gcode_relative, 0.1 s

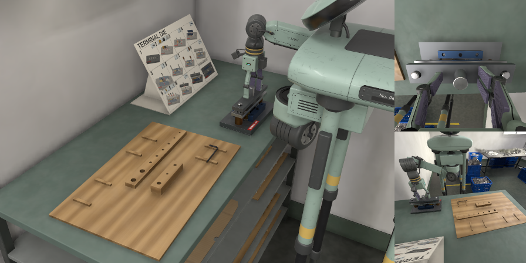R 478 -247 970, -1 0 -100, -1 -100 0, 70. Base. Camera -77 1091 1707, 43 -72 -54, -86 -51 1

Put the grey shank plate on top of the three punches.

G91 G1 X0.0 Y0.0 Z7.4
